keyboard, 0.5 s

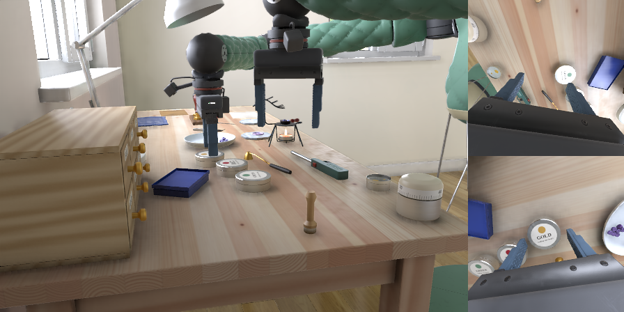R -59 211 883, 0 100 -1, -18 1 98, 80. L 92 118 678, 1 100 0, -96 1 28, 84. Camera 253, -1 26 97, 100 2 0

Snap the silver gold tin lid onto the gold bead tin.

R> d16 r23 w85 k1 j1
